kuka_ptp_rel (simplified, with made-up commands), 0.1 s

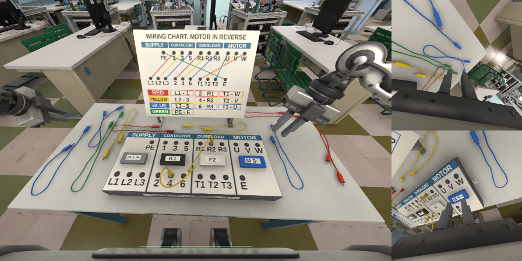R joints 53 66 -44 112 -82 97 -115, 377 -262 186, -8 32 -95, -39 -88 -26, 21. L joints 90 88 -99 95 -94 49 -56, 475 498 154, 53 -2 -85, 77 43 48, 21. Torso joints 426. Base. Head 0 50. Camera 117 0 494, 64 0 -77, 0 -100 0

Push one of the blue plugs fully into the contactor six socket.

R: PTP_REL {A1 0.91, A2 1.12, A3 0.02, A4 -1.71, A5 -2.24, A6 1.72, A7 -7.03}
L: PTP_REL {A1 -1.33, A2 0.25, A3 -0.55, A4 -0.71, A5 0.67, A6 -3.80, A7 5.30}
